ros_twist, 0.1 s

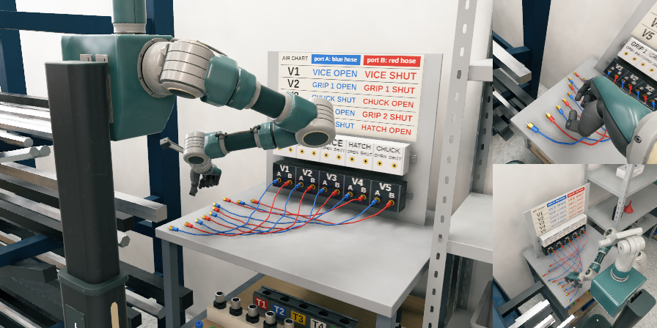R 339 72 120, 5 28 -96, 95 28 14, 11, tips 17 28 106, 17 66 108, 7 43 74, -10 40 66, -22 39 60. Base. Camera -649 -842 562, 78 57 -26, 59 -80 0

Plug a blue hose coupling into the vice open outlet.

twist: {linear: {x: -0.153, y: 0.047, z: -0.094}, angular: {x: 0.03, y: 0.39, z: -0.46}}
gripper: {position: 0.012}
thumb: {thumb_x: 0.000, thumb_y: 0.000, thumb_z: 0.000}
index: {index_x: 0.000, index_y: 0.000, index_z: 0.000}
middle: {middle_x: 0.000, middle_y: 0.000, middle_z: 0.000}
ring: {ring_x: 0.000, ring_y: 0.000, ring_z: 0.000}
little: {little_x: 0.000, little_y: 0.000, little_z: 0.000}
cmd_vel: {linear: {x: 0.000, y: 0.000}, angular: {z: 0.00}}
